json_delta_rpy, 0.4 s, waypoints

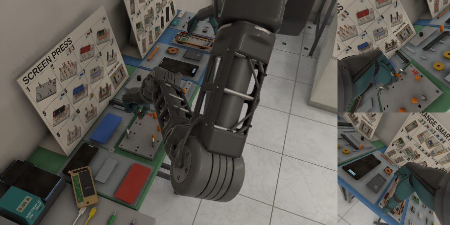R 158 -339 91, 0 0 -100, 100 0 0, 96, tips 15 -12 123, 21 106 124, 4 106 125, -13 107 122. L 306 137 67, 0 0 -100, -93 36 1, 0, tips 15 -37 124, 16 -58 126, 6 -44 67, -10 -42 60. Base. Camera 83 781 801, 13 -67 -73, -98 -21 2

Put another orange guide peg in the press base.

{"right": {"position": {"x": -0.2, "y": -0.3, "z": 0.2}, "thumb": {"thumb_x": -0.1, "thumb_y": 0.1, "thumb_z": 0.0}, "index": {"index_x": 0.0, "index_y": -0.1, "index_z": 0.0}, "ring": {"ring_x": 0.0, "ring_y": -0.1, "ring_z": 0.0}}, "left": {"position": {"x": 0.2, "y": -0.4, "z": -16.8}, "rotation": {"roll": 0.0, "pitch": -0.1, "yaw": 0.0}, "thumb": {"thumb_x": 0.9, "thumb_y": -5.0, "thumb_z": -1.7}, "index": {"index_x": 0.4, "index_y": 4.9, "index_z": -1.4}, "middle": {"middle_x": -0.1, "middle_y": 0.3, "middle_z": 0.4}, "ring": {"ring_x": 0.0, "ring_y": 0.0, "ring_z": -0.1}}, "base": {"forward": 0.0, "left": -0.2, "turn_left": 0.0}}
